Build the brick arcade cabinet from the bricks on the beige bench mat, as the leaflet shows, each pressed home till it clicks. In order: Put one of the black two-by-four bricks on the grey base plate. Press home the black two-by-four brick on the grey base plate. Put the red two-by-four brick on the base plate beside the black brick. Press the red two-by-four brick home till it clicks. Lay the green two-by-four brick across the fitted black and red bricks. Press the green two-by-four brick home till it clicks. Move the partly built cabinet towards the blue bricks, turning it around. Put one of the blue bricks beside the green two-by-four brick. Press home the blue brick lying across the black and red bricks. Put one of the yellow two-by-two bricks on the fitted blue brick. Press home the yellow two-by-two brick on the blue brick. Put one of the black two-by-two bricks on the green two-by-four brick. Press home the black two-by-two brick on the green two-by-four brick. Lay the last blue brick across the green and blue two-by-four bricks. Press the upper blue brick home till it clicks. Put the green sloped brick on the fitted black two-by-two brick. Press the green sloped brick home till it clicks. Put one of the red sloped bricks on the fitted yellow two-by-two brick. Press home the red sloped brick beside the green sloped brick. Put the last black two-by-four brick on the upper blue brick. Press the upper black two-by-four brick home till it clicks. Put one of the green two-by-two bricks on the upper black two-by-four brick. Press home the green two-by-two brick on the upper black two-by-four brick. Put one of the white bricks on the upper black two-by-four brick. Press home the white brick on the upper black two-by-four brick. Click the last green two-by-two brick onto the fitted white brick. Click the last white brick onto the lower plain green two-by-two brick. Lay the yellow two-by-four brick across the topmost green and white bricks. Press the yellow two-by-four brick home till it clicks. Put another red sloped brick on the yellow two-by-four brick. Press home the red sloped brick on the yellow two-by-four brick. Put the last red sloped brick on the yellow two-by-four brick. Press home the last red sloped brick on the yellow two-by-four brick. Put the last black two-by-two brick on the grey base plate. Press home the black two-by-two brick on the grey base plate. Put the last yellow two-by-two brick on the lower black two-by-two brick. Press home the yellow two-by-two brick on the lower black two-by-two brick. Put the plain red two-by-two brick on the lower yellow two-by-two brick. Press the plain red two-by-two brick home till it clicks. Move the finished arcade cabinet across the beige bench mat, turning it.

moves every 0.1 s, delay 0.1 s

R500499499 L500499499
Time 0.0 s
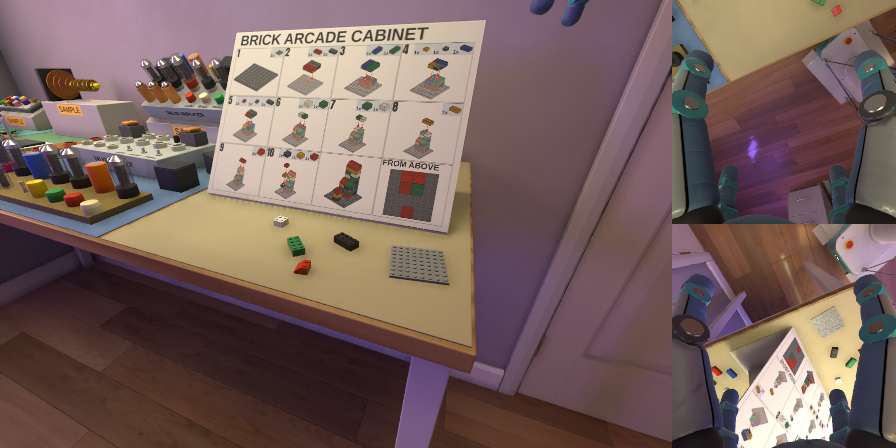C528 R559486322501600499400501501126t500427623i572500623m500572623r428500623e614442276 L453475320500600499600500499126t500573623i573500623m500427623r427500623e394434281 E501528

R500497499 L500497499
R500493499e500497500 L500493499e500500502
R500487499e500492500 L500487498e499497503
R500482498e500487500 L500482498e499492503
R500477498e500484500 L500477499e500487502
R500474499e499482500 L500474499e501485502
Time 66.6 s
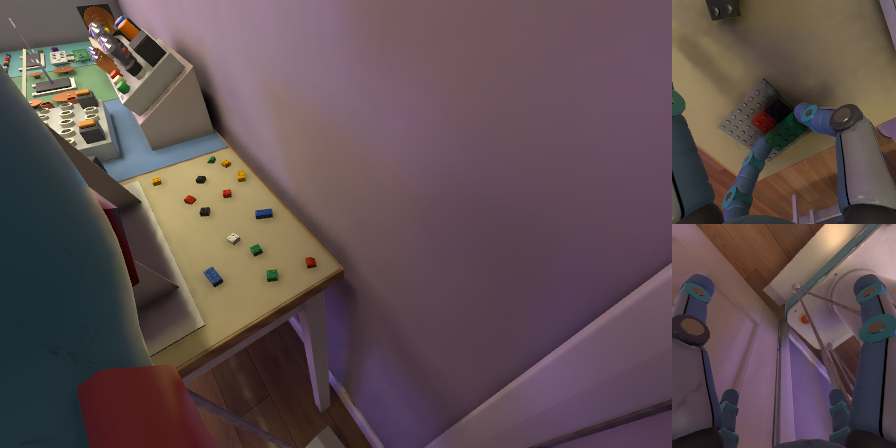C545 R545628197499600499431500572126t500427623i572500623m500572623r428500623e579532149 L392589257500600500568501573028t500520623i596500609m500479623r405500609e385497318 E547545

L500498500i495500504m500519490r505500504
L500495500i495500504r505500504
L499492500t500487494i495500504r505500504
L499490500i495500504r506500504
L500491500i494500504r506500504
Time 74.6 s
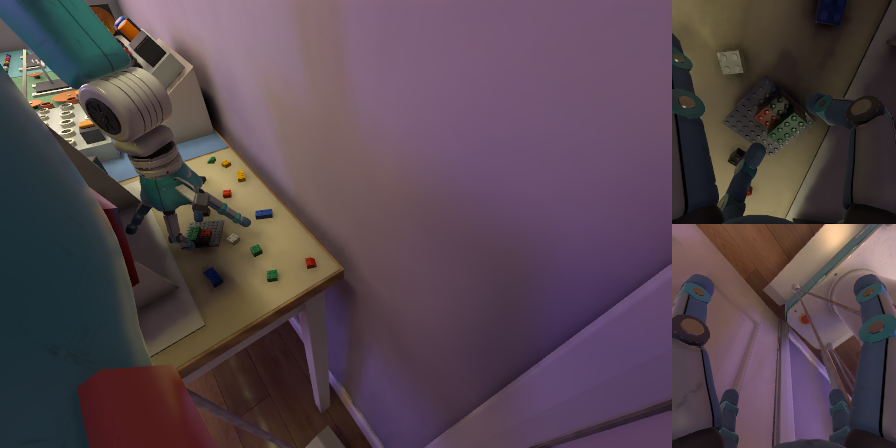C545 R545628197499600499431500572126t500427623i572500623m500572623r428500623e579532149 L438586336501600499507499400051t500532623i592500613m500468623r404500608e405468341 E547545

L517487511500525499500t500497499m500504499r501500501
L522492514500532499500t500495499i500500499m500507498r505500504
L524496515500536499500t500499500i502500498m500501500r499500500
L524499515500537500500t500497499i500500499m500505499r501500501
L524501515499537500500t500500501i502500498m500500501r497500498e527502512
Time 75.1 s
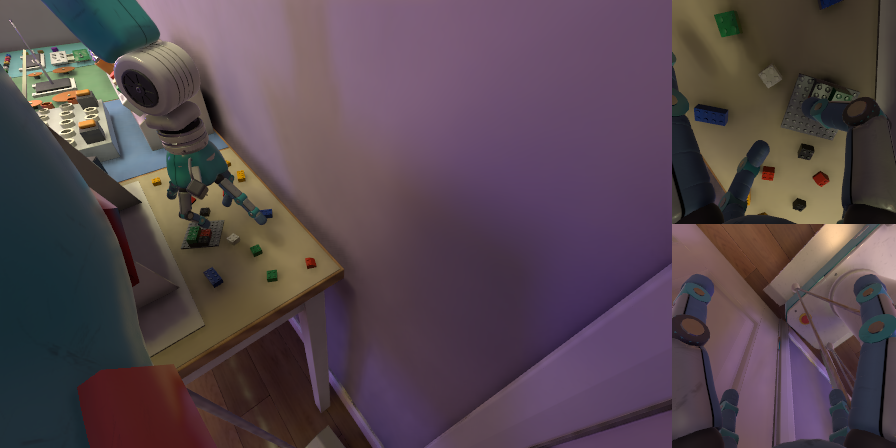C545 R545628197499600499431500572126t500427623i572500623m500572623r428500623e579532149 L450583343502600498451500413042t500528622i595500609m500473622r405500610e412466345 E547545

L523502515499536499500t500498500i500500501m500503500r499500500e528501511
L522503515500537499500t500501501i502500499m500498501r499500499e526501509
L520505513500537499500e527504508
L518506511499536499500e524507506
L514507508499533500500e519508504
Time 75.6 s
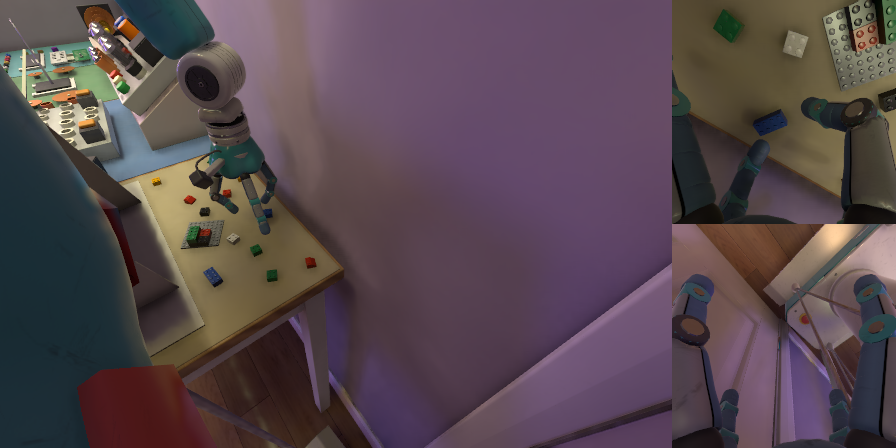C545 R545628197499600499431500572126t500427623i572500623m500572623r428500623e579532149 L461585350502600495407500463041t500528623i597500608m500473623r404500609e427468350 E547545

L507504504500521500500e514504503
L502501501500508500500e506502501
hold
hold
hold
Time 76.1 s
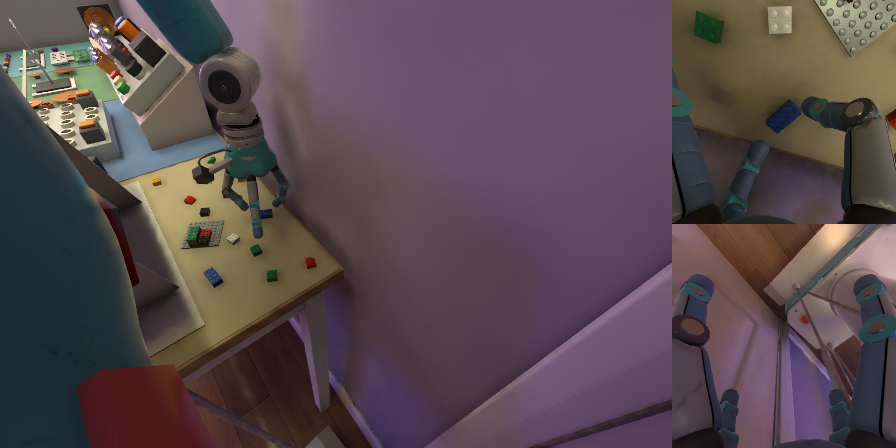C545 R545628197499600499431500572126t500427623i572500623m500572623r428500623e579532149 L463587352501600495402500481042t500528623i597500608m500472623r404500608e430469351 E547545

hold
L501504500
L501510500
L501511500
L500508499t500496500m500504500
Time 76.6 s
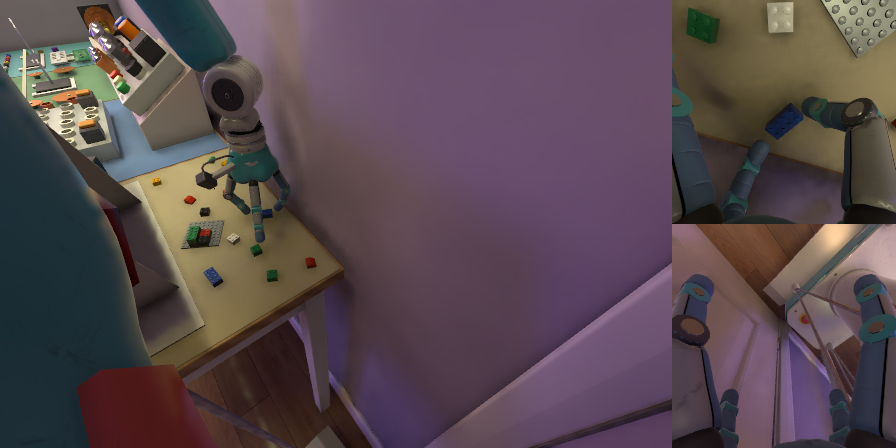C545 R545628197499600499431500572126t500427623i572500623m500572623r428500623e579532149 L464591352501600495402500481042t500528623i597500608m500472623r404500608e432472351 E547545

L500504499t500492500m500508500
Lt500496499i499500501m500506499r502500502
L500499500t500498500m500502500r500500501
Lt500495500m500505500
Lt500496500m500504500
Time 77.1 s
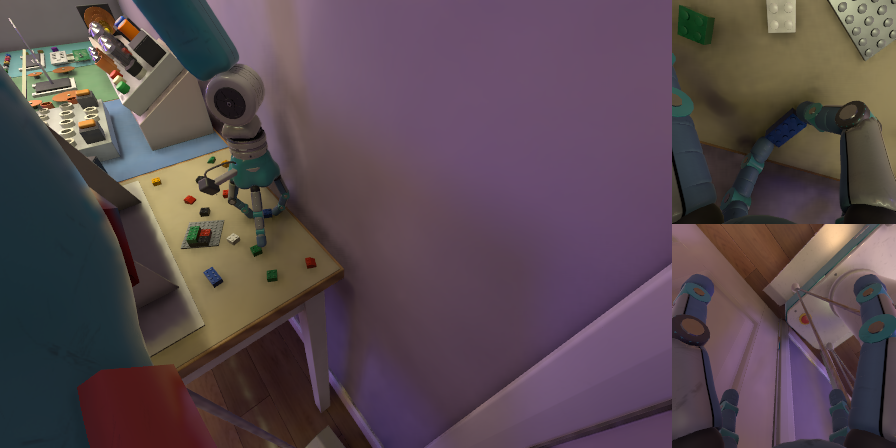C545 R545628197499600499431500572126t500427623i572500623m500572623r428500623e579532149 L464592352501600495402500481031t500522623i596500609m500478623r404500609e432473351 E547545

Lt500498500m500502500r499500499
Lt500498498m500505497r499500499
L498498499500498500500t500496498i497500502m500507497r502500501
L494492496500491500500t500494498i495500504m500508497r504500503
L489487492500482500500i495500504m500507498r504500503
L484487489500473500500i495500504r502500501
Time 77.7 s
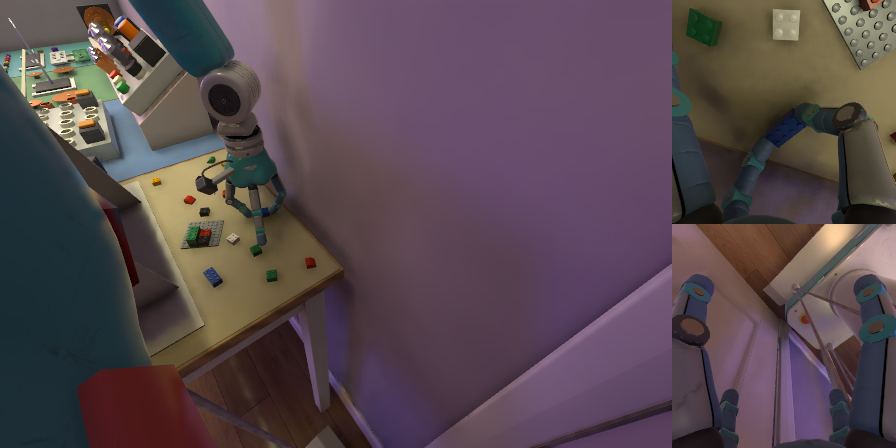C545 R545628197499600499431500572126t500427623i572500623m500572623r428500623e579532149 L461589350501600495405500467028t500520623i592500612m500479623r411500615e428471350 E547545

L480489486500468500500t500495498i495500504
L480491485500465499500i495500504r498500499
L479493485500464500500
L479494485500464500500i499500501
L480495485500464500500i502500499
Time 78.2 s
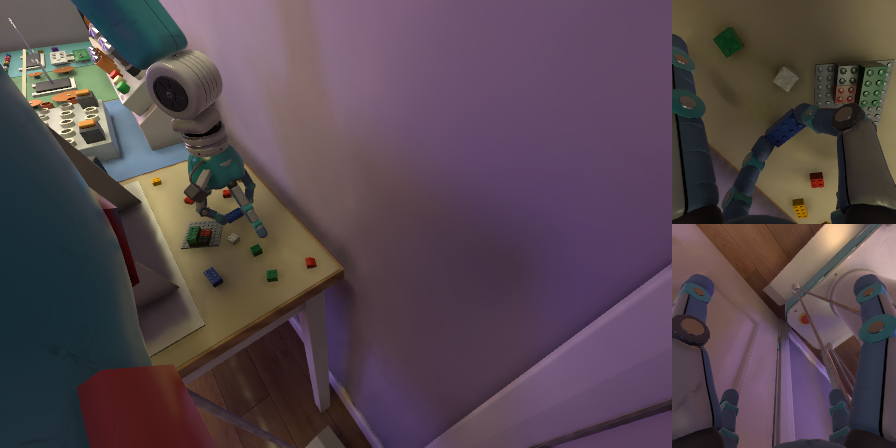C545 R545628197499600499431500572126t500427623i572500623m500572623r428500623e579532149 L451585342504600497444500417028t500520623i587500616m500479623r412500615e413468346 E547545

L481497486500465500500
L483498487500465500500
L485500489500464500500
L488502491500467500500e490504494
L493502495500479500500e497503498
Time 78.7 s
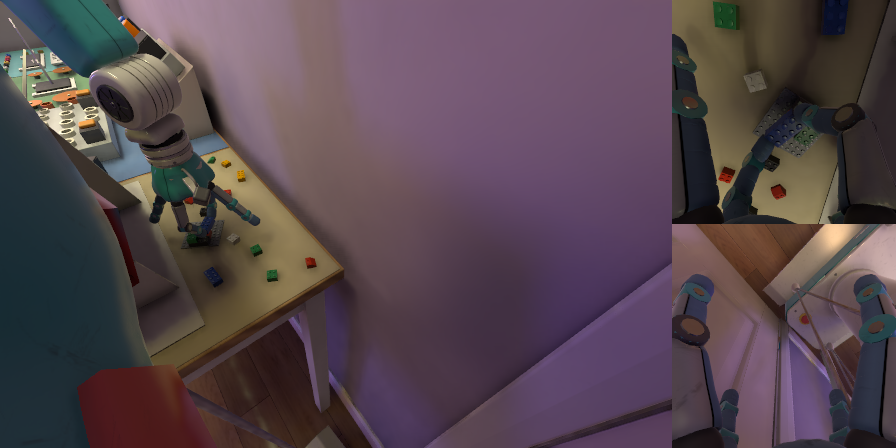C545 R545628197499600499431500572126t500427623i572500623m500572623r428500623e579532149 L442585336505600500505500400028t500520623i587500616m500479623r411500615e404469341 E547545

hold
hold
hold
L500499499
L501499499500499500500
L501502499
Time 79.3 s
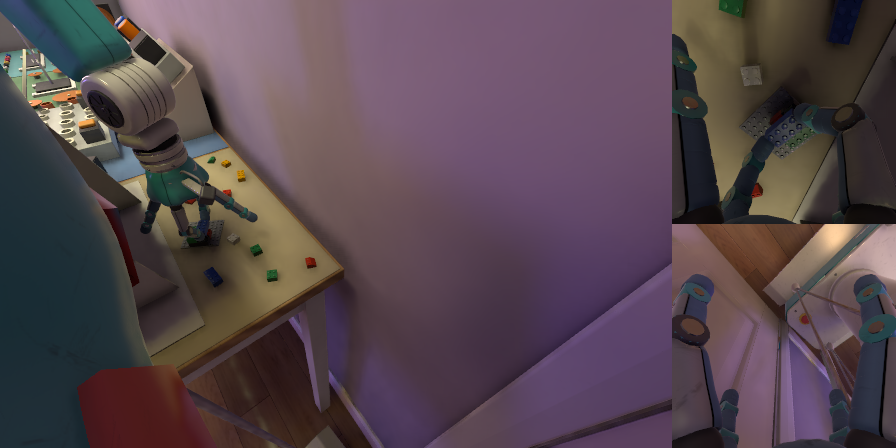C545 R545628197499600499431500572126t500427623i572500623m500572623r428500623e579532149 L442585335505600500512500401028t500520623i587500616m500479623r411500615e404469341 E547545

L500505500
L498505500
L497503500
L498502500
L499502500
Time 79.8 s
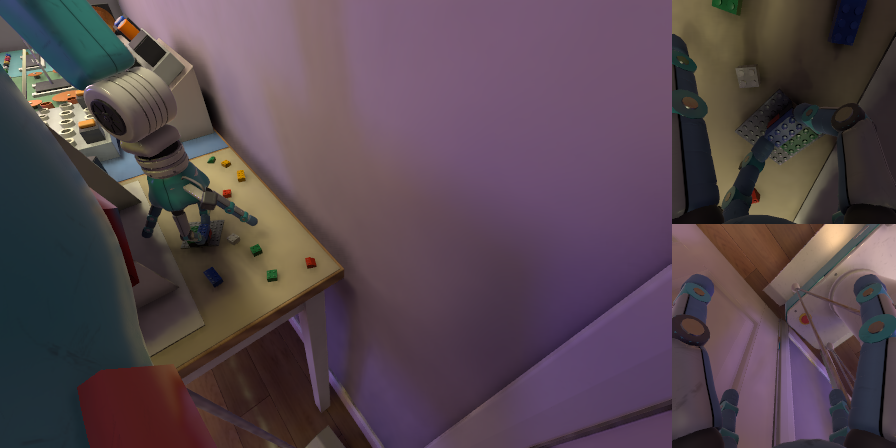C545 R545628197499600499431500572126t500427623i572500623m500572623r428500623e579532149 L441588335505600500513500401028t500520623i587500616m500479623r411500615e405471341 E547545

hold
hold
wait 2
L500498500t500497499i501500499m500506498
Lt500499499m500502499
Lt500501500i501500500m500499500
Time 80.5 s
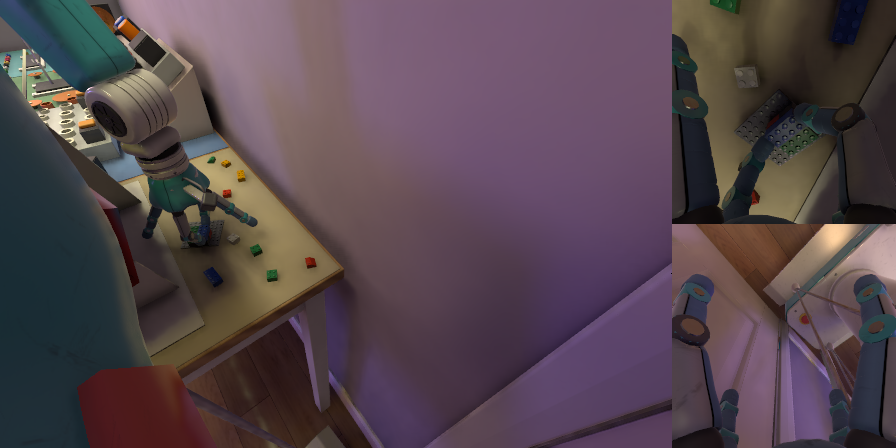C545 R545628197499600499431500572126t500427623i572500623m500572623r428500623e579532149 L441588335505600500513500401028t500521623i586500617m500479623r411500615e405471341 E547545

Lt500502500i501500499m500498500
Lt500503500m500497500
Lt500504500m500496500
Lt500505500i505500496m500495500r497500497
Li507500495r495500496
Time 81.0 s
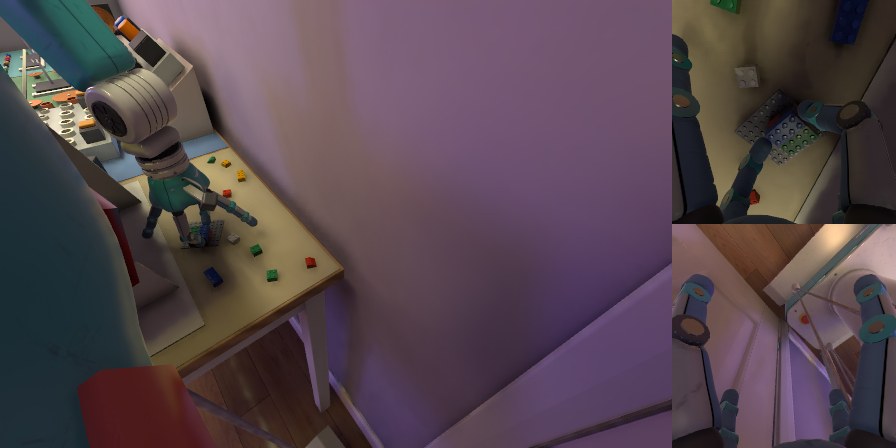C545 R545628197499600499431500572126t500427623i572500623m500572623r428500623e579532149 L441588335505600500513500401037t500525623i587500615m500475623r411500614e405471341 E547545

Li507500494r494500495
Li506500495r495500496
L500498500501500500500
L500493499502500501500r498500498
L499488497502500502500i503500497
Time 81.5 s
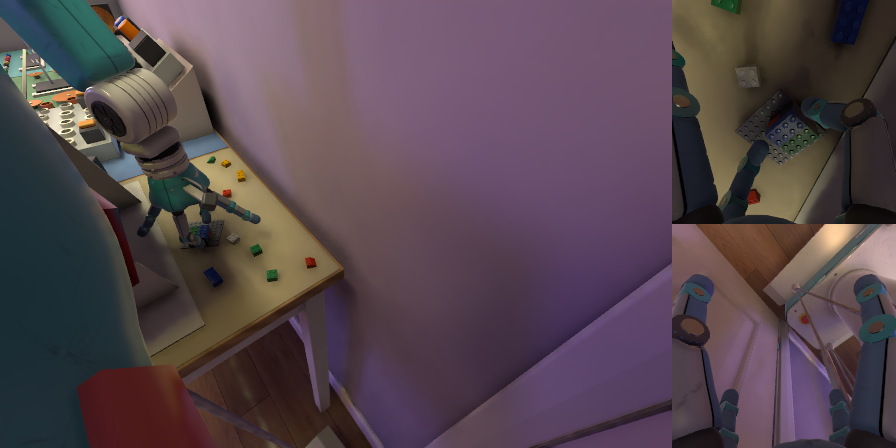C545 R545628197499600499431500572126t500427623i572500623m500572623r428500623e579532149 L441587335505600502513501401042t500528623i593500611m500472623r405500610e404470341 E547545

L500489488503500503500i503500497
L501494480504500503500r498500498
L502500483503500503500i502500498
L501504492502500502500
L500507498
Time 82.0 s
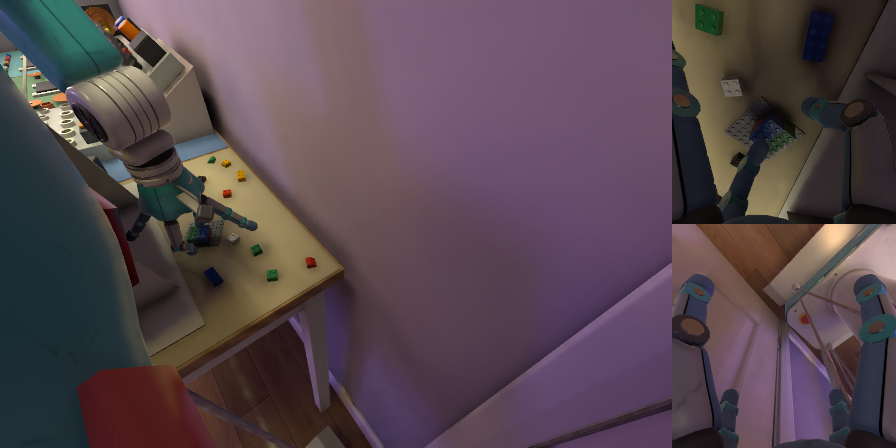C545 R545628197499600499431500572126t500427623i572500623m500572623r428500623e579532149 L442585329499600507512507401042t500528623i593500612m500472623r405500610e404472340 E547545

L499509500i502500498
L498509501
L498511500i502500498
L498512500i502500498
L498513499498500500500i502500498m500495505
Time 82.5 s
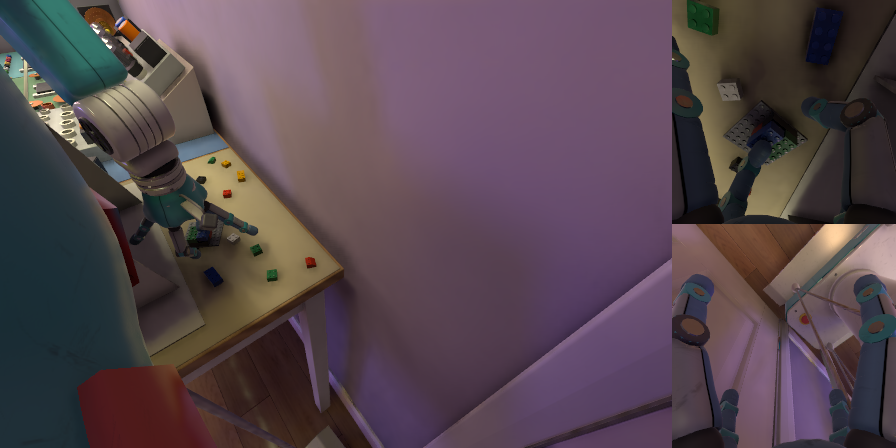C545 R545628197499600499431500572126t500427623i572500623m500572623r428500623e579532149 L441588330499600509512509401037t500528623i591500613m500477618r405500610e404475341 E547545

Lm500493506
Lm500491508
Lm500490509
Li504500497m500489509
L498509496m500487509
L500500490m500486509
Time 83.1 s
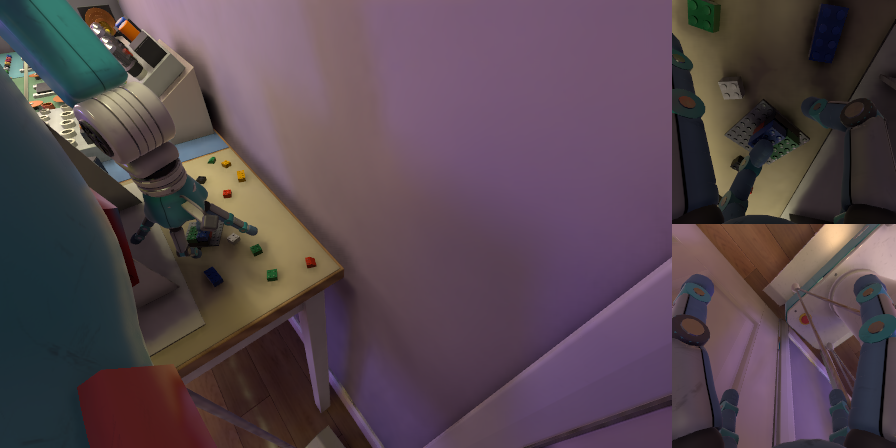C545 R545628197499600499431500572126t500427623i572500623m500572623r428500623e579532149 L441588331499599511512511401036t500528623i591500613m500478619r405500610e404475341 E547545

L501490487i503500497m500485509
L501491495i503500497
L500494505i503500497m500499500
L499497506i502500498m500507496
Lm500509495
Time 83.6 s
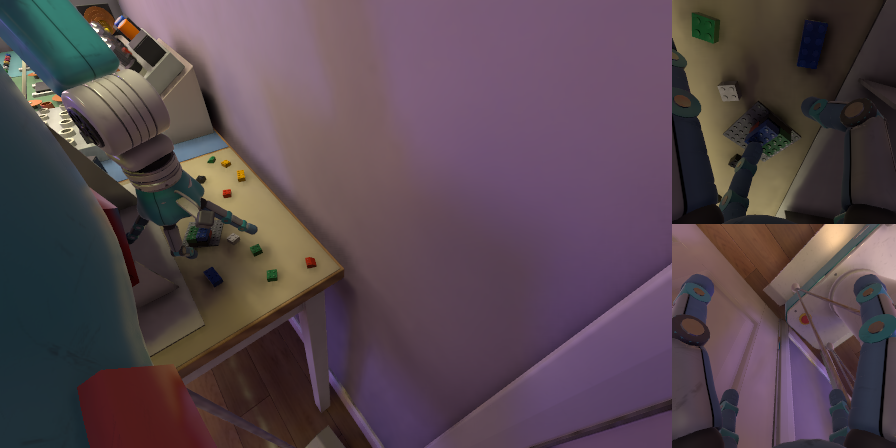C545 R545628197499600499431500572126t500427623i572500623m500572623r428500623e579532149 L442584328499600508512508401050t500528623i593500612m500464628r405500610e403472340 E547545

hold
Li502500498m500503498
Li504500496
L500501499
L500503498
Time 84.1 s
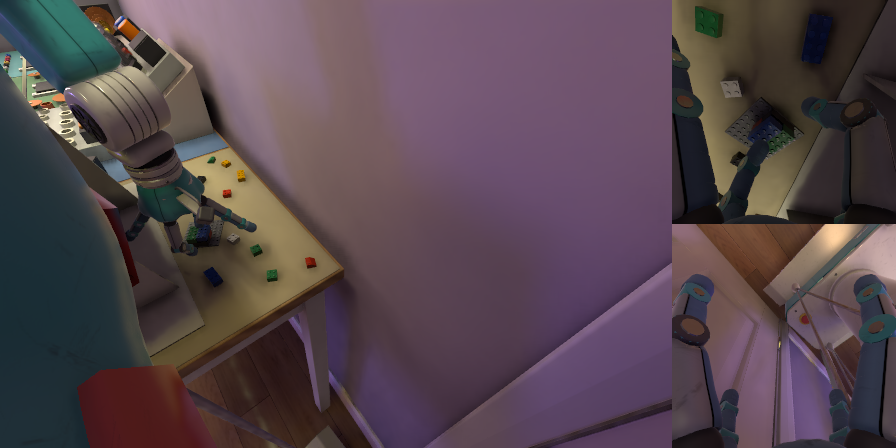C545 R545628197499600499431500572126t500427623i572500623m500572623r428500623e579532149 L442585329499600507512507401042t500528623i592500613m500472623r405500609e403472340 E547545

L500505499
L499505500
hold
hold
hold
L499500498500499500500
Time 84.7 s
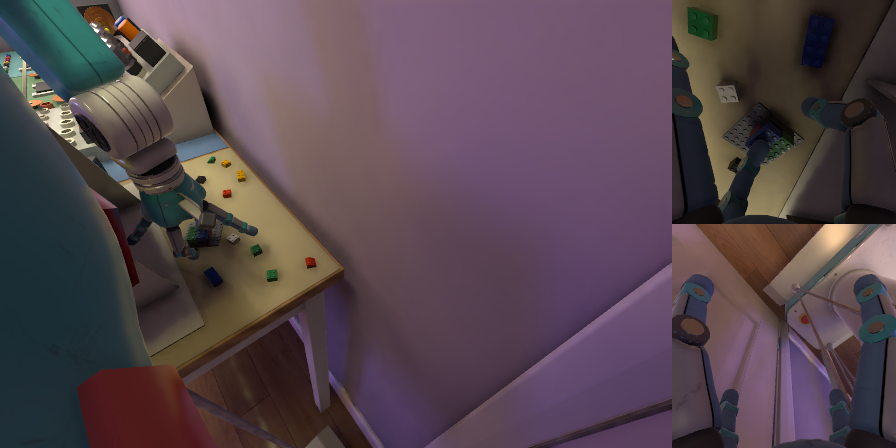C545 R545628197499600499431500572126t500427623i572500623m500572623r428500623e579532149 L442587328499600507512507401041t500528623i592500612m500473623r405500609e403474340 E547545

hold
L500500498499498500500
L500501499
L500501499500499500500
hold
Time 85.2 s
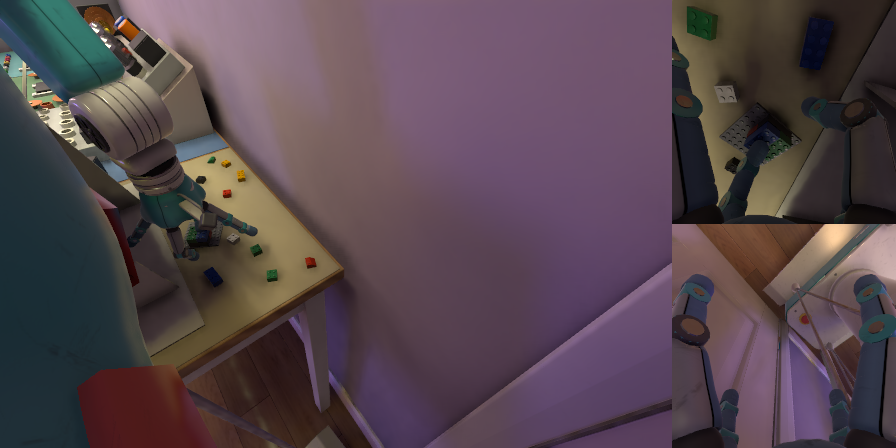C545 R545628197499600499431500572126t500427623i572500623m500572623r428500623e579532149 L442587328499600507515507401042t500528623i592500612m500472623r405500609e403474340 E547545

hold
L499503500m500501501
L499507501e506504503
L498510501e506506503
L498512500m500499503
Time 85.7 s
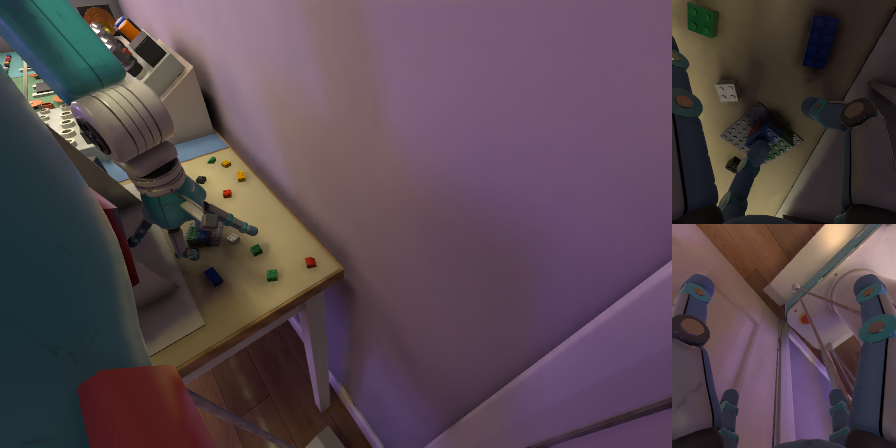C545 R545628197499600499431500572126t500427623i572500623m500572623r428500623e579532149 L441588329499600509515509402039t500528623i592500612m500475621r405500609e404475341 E547545

L498513499m500497504
L498513498
L498513497m500494507
Lm500492508
Lm500491508
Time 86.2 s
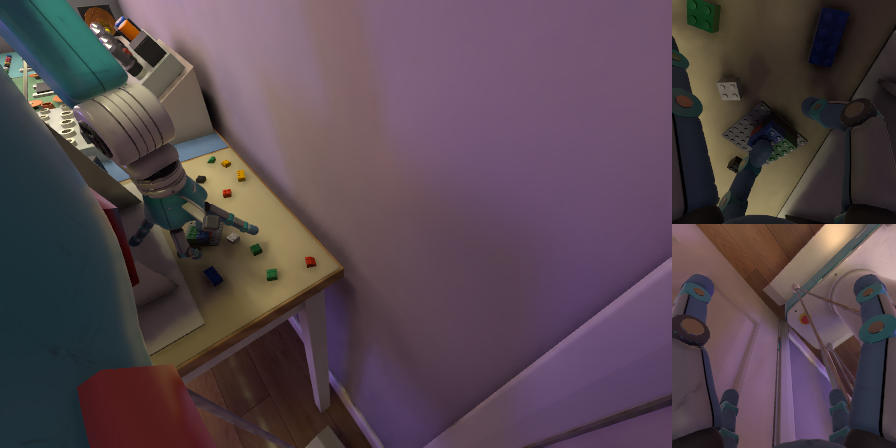C545 R545628197499600499431500572126t500427623i572500623m500572623r428500623e579532149 L441588330499599511515511402037t500528623i592500612m500477619r405500609e404475341 E547545

L498513496m500490509
L498511495m500488509
L500500489m500487509
L501489486m500487508
L500487499496502500500
L499487517497506500500t500496500m500510500r499500499
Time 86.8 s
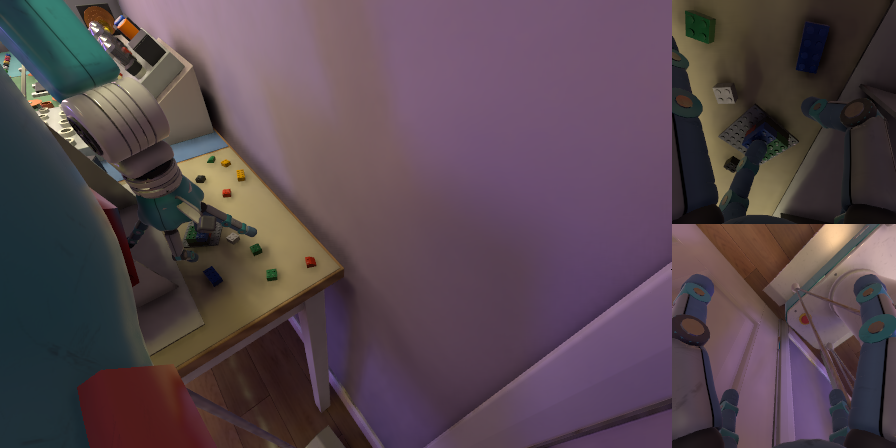C545 R545627197499600499431500572126t500427623i572500623m500572623r428500623e579532149 L442585326499600508515508401049t500528623i592500612m500465628r405500609e403472340 E547545

L496491535498510500500t500495500m500515496
L494495547498513500500t500495500m500515495
L494498554498515500500t500495500
L493499557498516500500i503500497r498500498
L493500555498516500500
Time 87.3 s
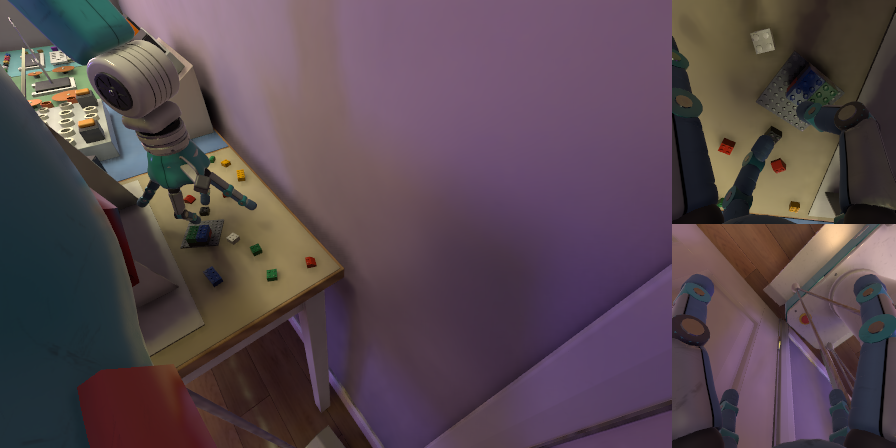C545 R545628197499600499431500572126t500427623i572500623m500572623r428500623e579532149 L439582349500600505493505400028t500521623i592500612m500480624r405500610e406465342 E547545

L494501553498516500500e517502508
L494502552498516500500
L494503552499516500500
L494504550499517501500
L494505548498517501500
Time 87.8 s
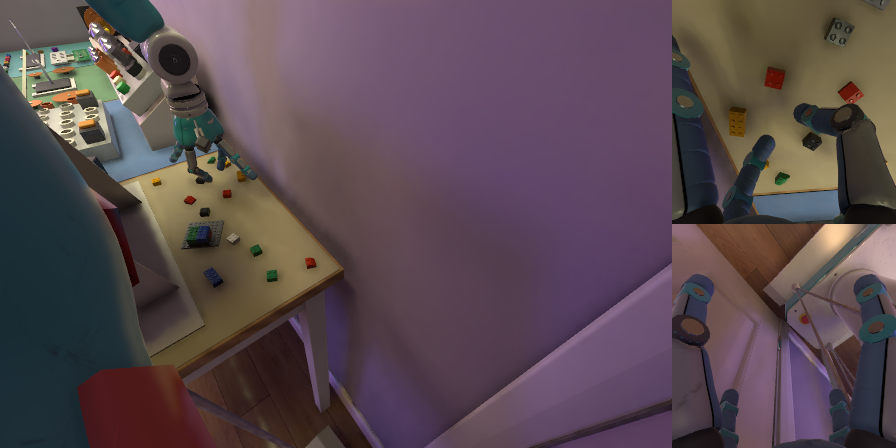C545 R545628197499600499431500572126t500427623i572500623m500572623r428500623e579532149 L435584378501600502464502407026t500520623i591500613m500480623r405500610e413471345 E547545

L495505539499515500500
L496506528499513500500
L497504516500510501500
L499501506
hold
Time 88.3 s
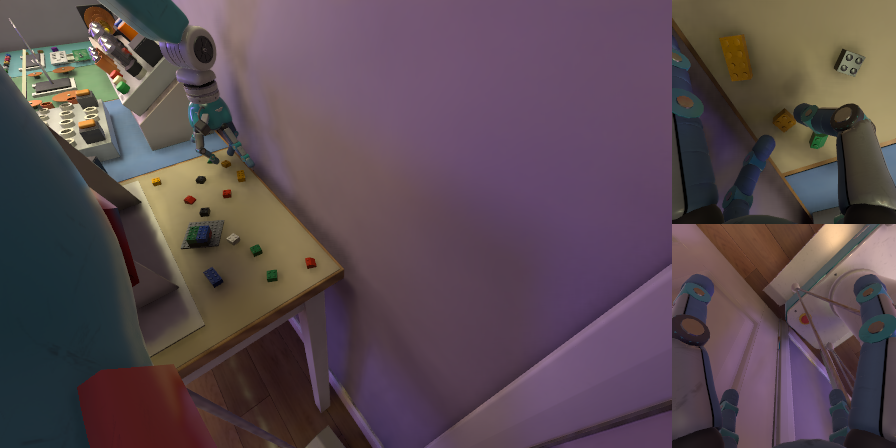C545 R545628197499600499431500572126t500427623i572500623m500572623r428500623e579532149 L433587394500600500444500417026t500520623i591500613m500480623r405500610e418481346 E547545

hold
L499500500
L499504502
L499509502
L499510501
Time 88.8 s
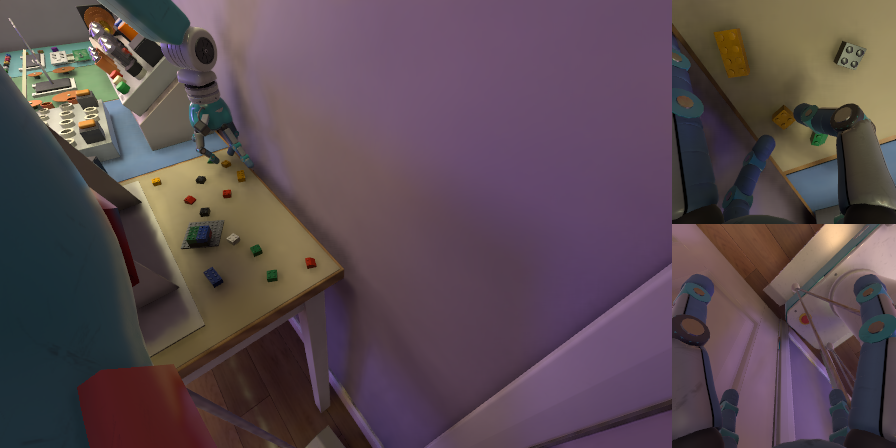C545 R545628197499600499431500572126t500427623i572500623m500572623r428500623e579532149 L433588395500600500444500417026t500520623i591500613m500480623r405500610e419484346 E547545

L499509500t500496500i505500496m500504500r499500499
Lt500493500m500507500
Lt500496498i503500497m500506497r500500499
L500499500t500497500i503500497m500503500r498500498
Lt500495500m500505500
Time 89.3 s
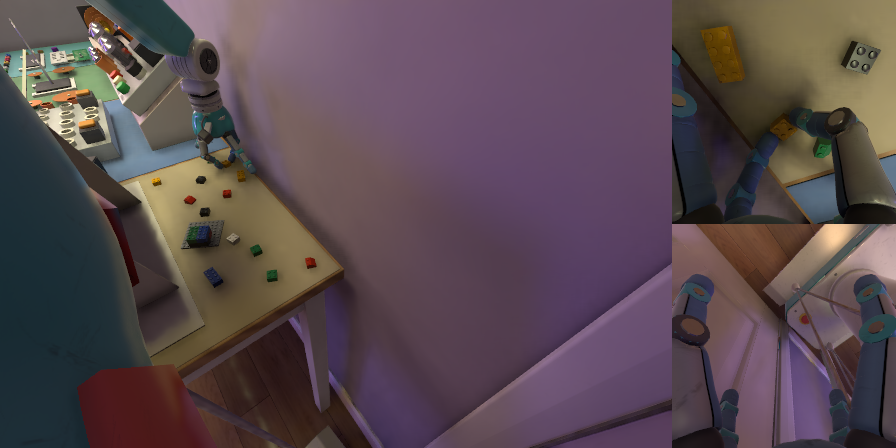C545 R545628197499600499431500572126t500427623i572500623m500572623r428500623e579532149 L433592395500600500444500417015t500515622i594500610m500486622r407500611e420487345 E547545

Lt500497501m500502501
Lt500499500
Lt500497498i502500498m500505497r498500498
L500498498500501500500t500496497i499500500m500507496r501500501
L501494490500504500500t500494497i498500502m500508496r503500502
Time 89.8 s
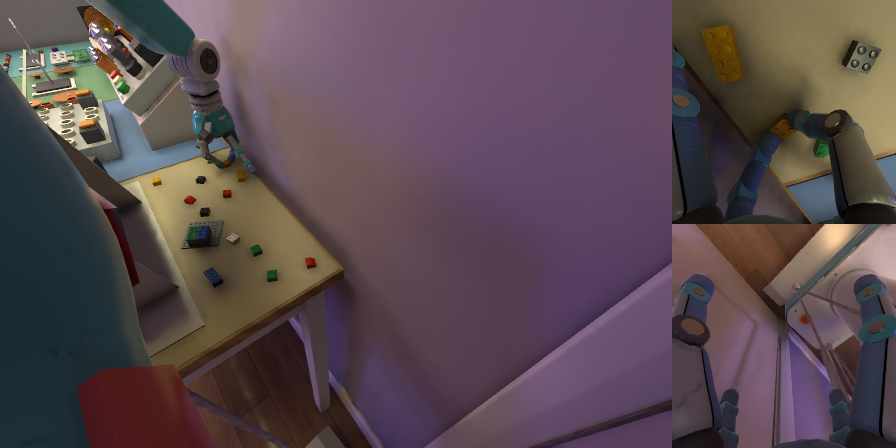C545 R545628197499600499431500572126t500427623i572500623m500572623r428500623e579532149 L433592395500600500443500418012t500513623i593500612m500487623r407500611e420486345 E547545

L502488480500507500500i498500502m500507497r503500502
L503486465500513500500i499500501r503500502
L504487452500518500500i499500501r505500503e483467499
L506489444500521500500r506500504e485468497
L507490440499522500500e487475496
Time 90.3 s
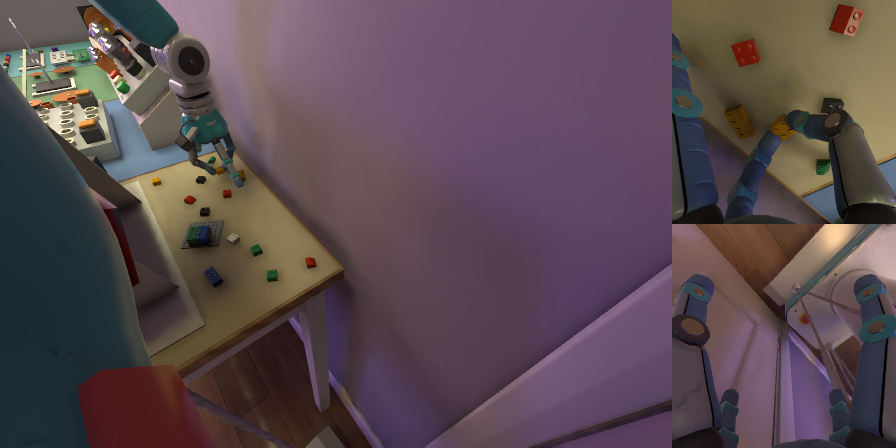C545 R545628197499600499431500572126t500427623i572500623m500572623r428500623e579532149 L436586375499600501424500436012t500512623i590500614m500487623r413500615e412471345 E547545

L507492439499523500500i499500501r504500503
L507494441500523499500
L507496444500522499500
L506497450500521500500
L505500463500520500500
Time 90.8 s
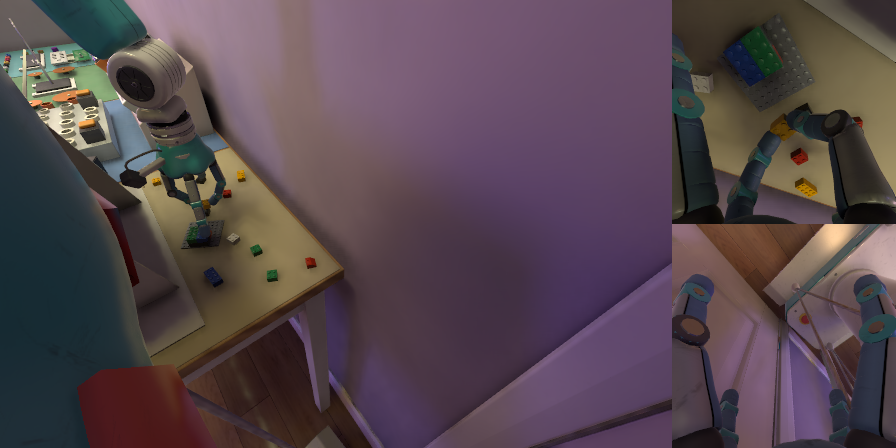C545 R545628197499600499431500572126t500427623i572500623m500572623r428500623e579532149 L440583344500600500404500472012t500512623i589500615m500487623r417500618e406465342 E547545

L503502475500517500500
L502501487499510500500
L500500496
L500499500500500500500
hold
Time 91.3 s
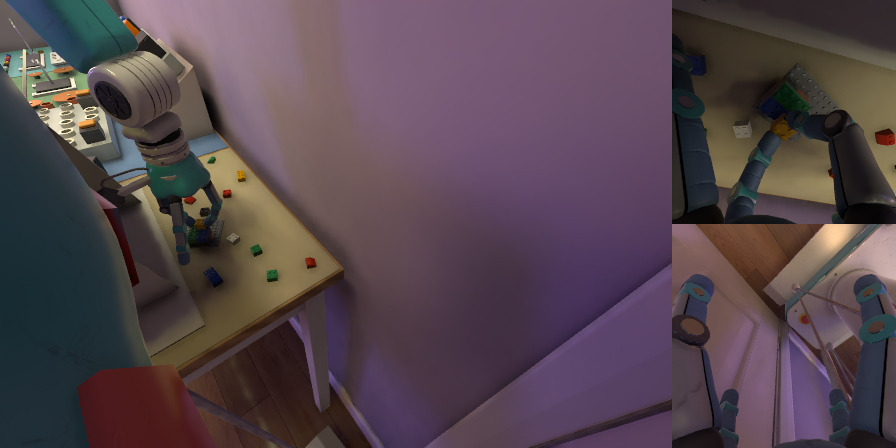C545 R545628197499600499431500572126t500427623i572500623m500572623r428500623e579532149 L440584337500600500401500488012t500512623i589500615m500487623r417500618e406467342 E547545

hold
L500502500
L500505501
L500505501
L500503500
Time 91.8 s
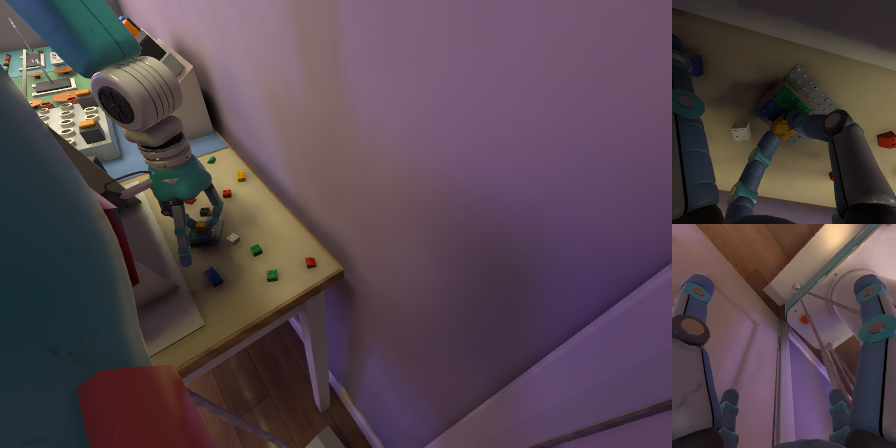C545 R545628197499600499431500572126t500427623i572500623m500572623r428500623e579532149 L441586337500600500401500488012t500512623i589500615m500487623r417500618e407468342 E547545

hold
hold
L499498500
L500497500
L500497500
L499498500
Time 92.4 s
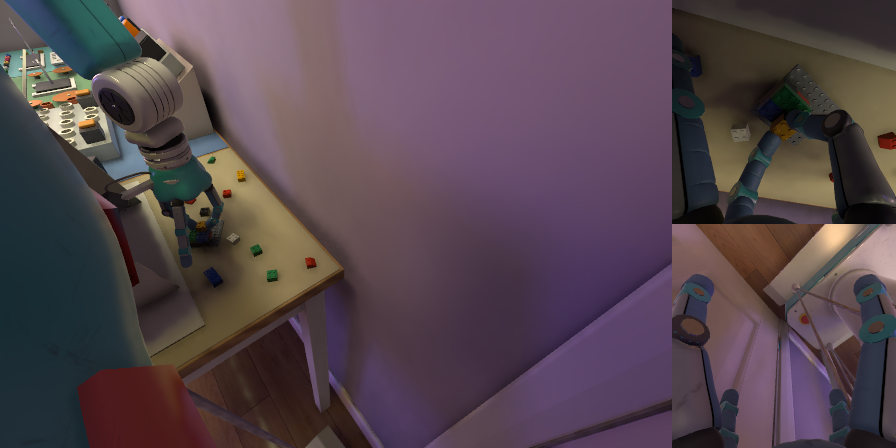C545 R545628197499600499431500572126t500427623i572500623m500572623r428500623e579532149 L441586337500600500401500488012t500512623i589500615m500487623r417500618e407468342 E547545

L499500500
L499502500
L500502500
hold
hold
L500498500
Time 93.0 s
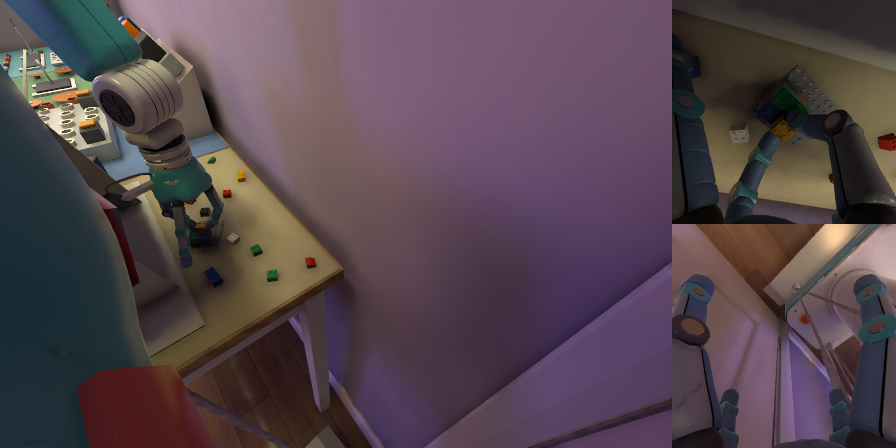C545 R545628197499600499431500572126t500427623i572500623m500572623r428500623e579532149 L440586337500600500401500487012t500512623i589500615m500487623r417500618e407469342 E547545

L500497500
hold
L500498500
L500500500
L500502500
hold
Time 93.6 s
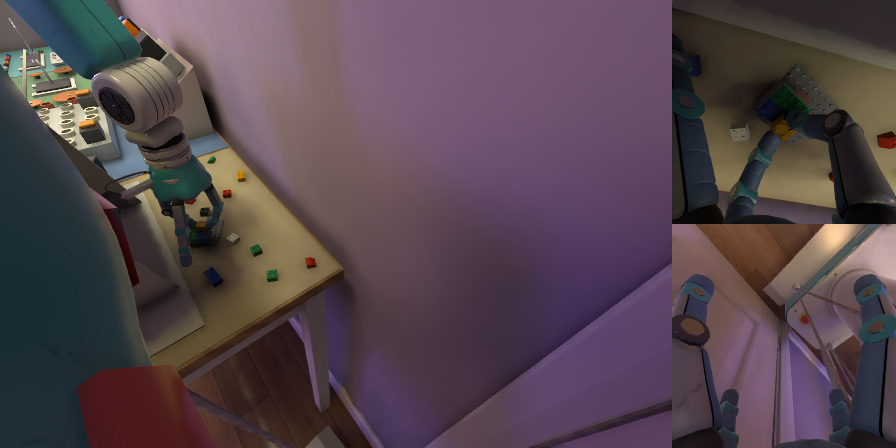C545 R545628197499600499431500572126t500427623i572500623m500572623r428500623e579532149 L440586337500600500401500488012t500512623i589500615m500487623r417500618e407469342 E547545

hold
L500499500
Lt500497499m500506498
Lt500499499m500502499
Lt500501500m500499500
Lt500502500m500498500
Lt500503500m500496500
Lt500504500m500495500
Lt500505500i504500497r494500496
Li505500496m500497500r491500493
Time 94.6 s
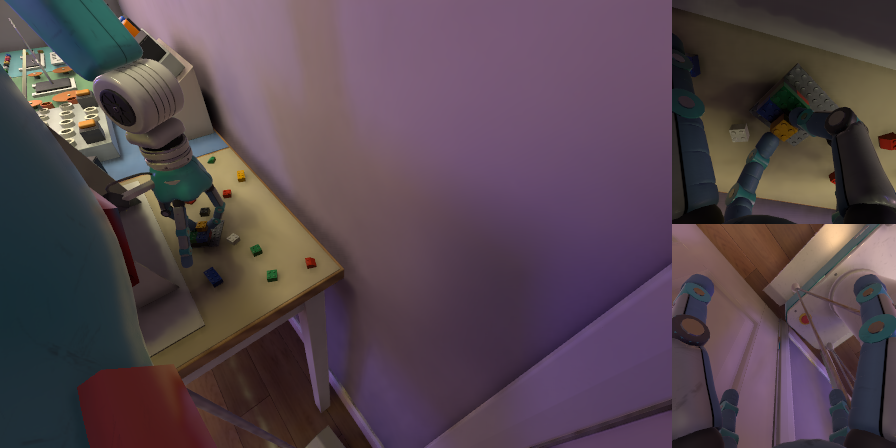C545 R545628197499600499431500572126t500427623i572500623m500572623r428500623e579532149 L441586337500600500401500488020t500517623i589500615m500483623r417500618e407469342 E547545

Lr490500493
Li504500497r492500494
L499497499i503500497r495500496
L499492499500500499500i503500497r497500498
L498487500500500498500i503500497
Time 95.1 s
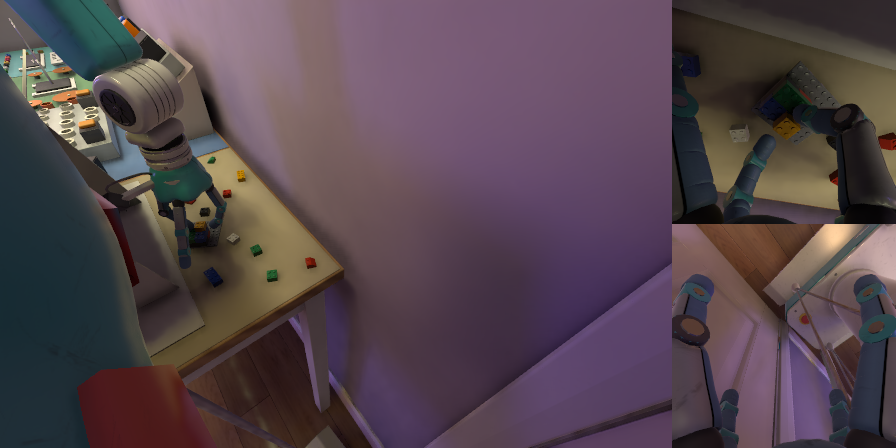C545 R545628197499600499431500572126t500427623i572500623m500572623r428500623e579532149 L440586337500600500401500488025t500519623i593500611m500481623r405500610e406468342 E547545

L492489499501500496500i502500498
L486494498501500496500
L488500498500500497500
L494504499500500498500i502500498
L498507499
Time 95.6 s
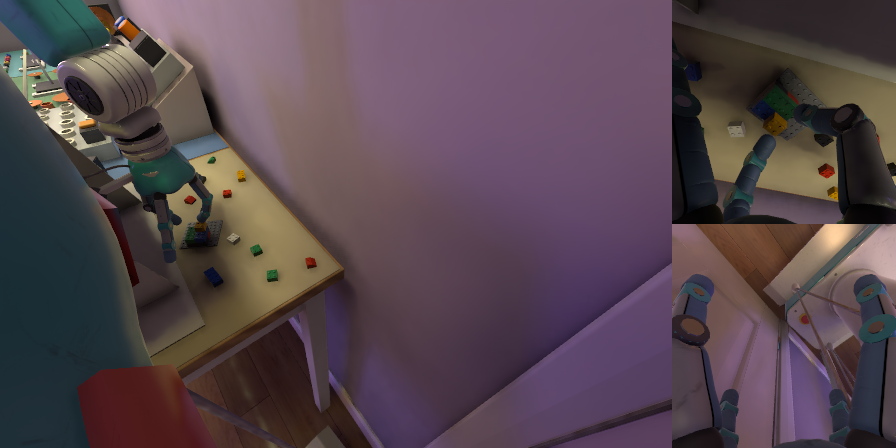C545 R545628197499600499431500572126t500427623i572500623m500572623r428500623e579532149 L436583337506600501401506488025t500520623i592500612m500481623r404500609e402464339 E547545

L499507500500500499500i504500496
L499508500
L498510500m500498502
L497510500
L495510500m500494505
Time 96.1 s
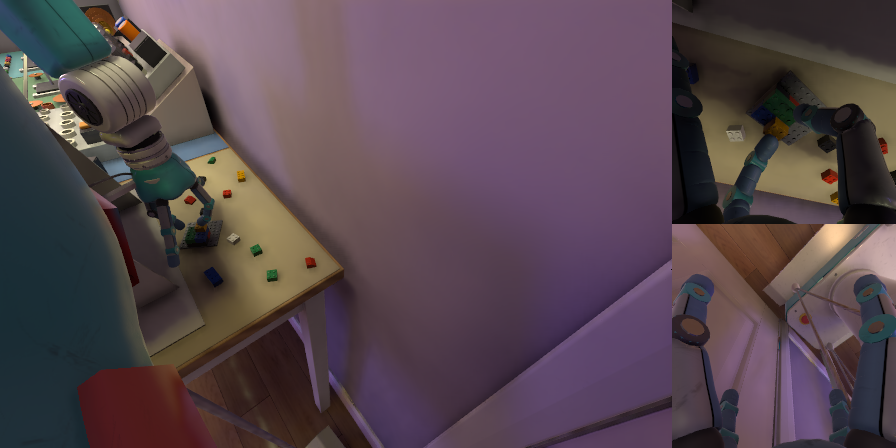C545 R545628197499600499431500572126t500427623i572500623m500572623r428500623e579532149 L437585337509600501401509488021t500520623i592500612m500485619r404500609e402466340 E547545

L495510500m500493506
L494510500m500491507
Lm500490508
Lm500488509
L493508499m500487509
L490499499m500485510
L487490500m500485509
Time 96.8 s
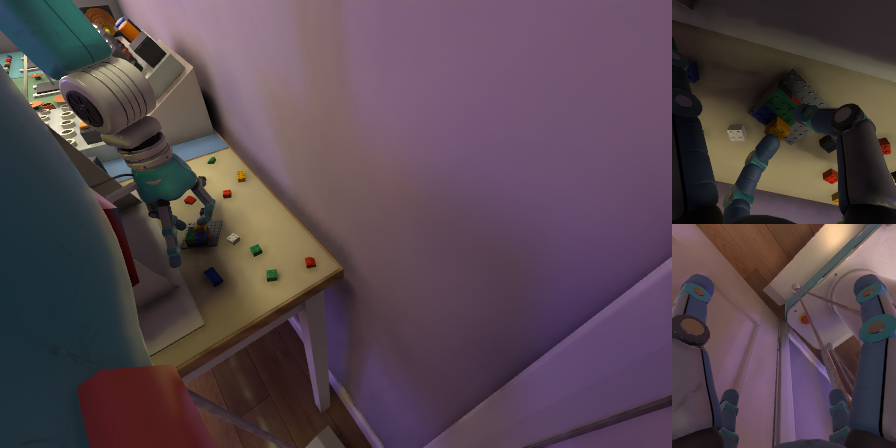C545 R545628197499600499431500572126t500427623i572500623m500572623r428500623e579532149 L437585337509600501401509488022t500519623i592500612m500484621r404500609e401465339 E547545

L490488508500501502500m500488506
L494489519500502502500m500499500
L492494534501504503500m500507496
L489499546501506503500m500509495e514496508
L487503553501507502500
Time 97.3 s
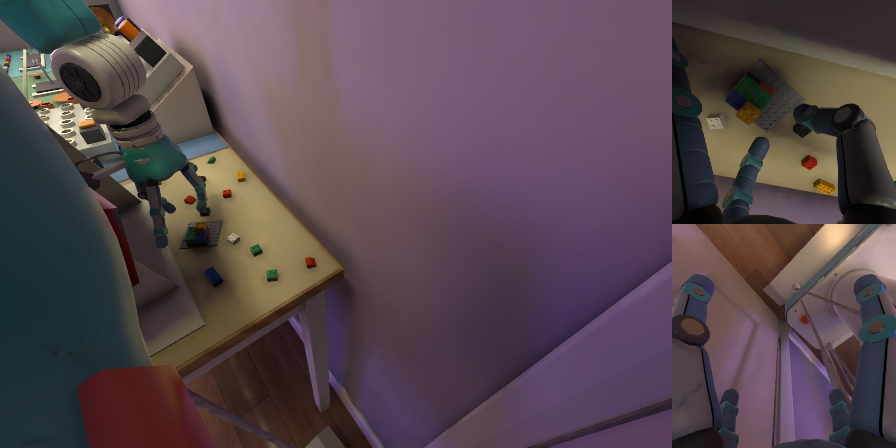C545 R545628197499600499431500572126t500427623i572500623m500572623r428500623e579532149 L431581348505600502400505492030t500520623i592500612m500476626r404500609e403460340 E547545

L488505556502507502500
L489507551502507502500
L490509544501507502500
L492509533501506502500
L495508522501505501500
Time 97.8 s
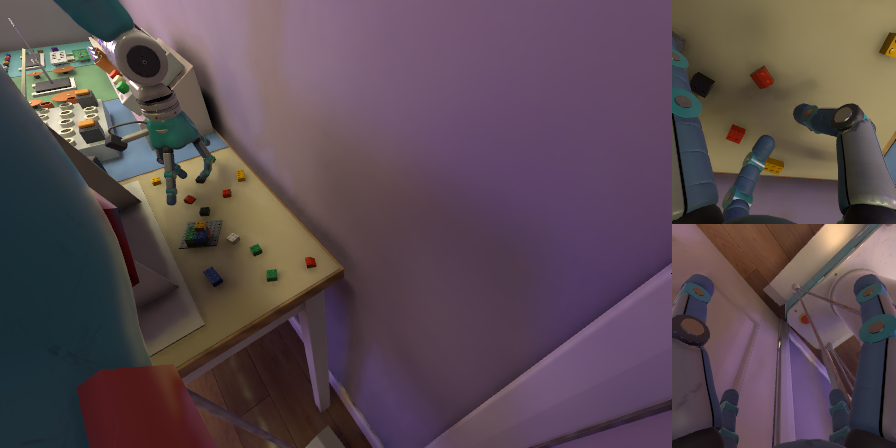C545 R545628197499600499431500572126t500427623i572500623m500572623r428500623e579532149 L425585375502600504400501505026t500520623i592500612m500480623r404500609e409467343 E547545

L497504511501503501500
hold
hold
hold
L500505500
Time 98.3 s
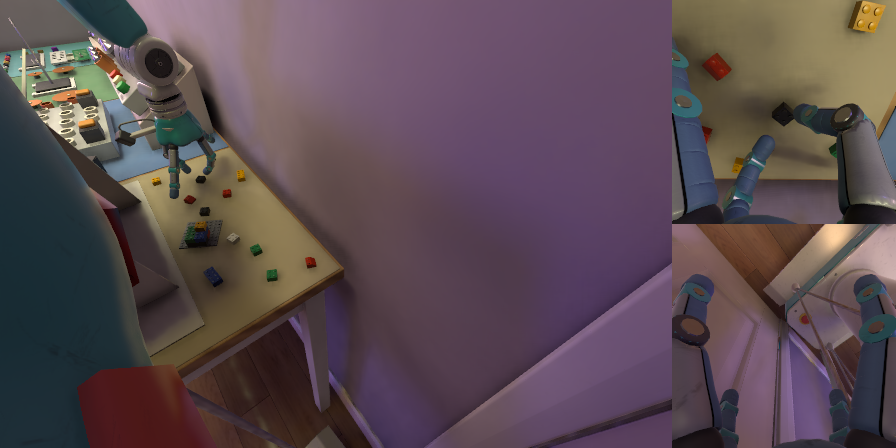C545 R545628197499600499431500572126t500427623i572500623m500572623r428500623e579532149 L424586379500600505400500508026t500520623i592500612m500480623r404500609e410470344 E547545

L500511501
L500512501
L500508501t500496500m500504500
L499504499t500491500m500509500
Lt500496499i503500497m500506498r501500501
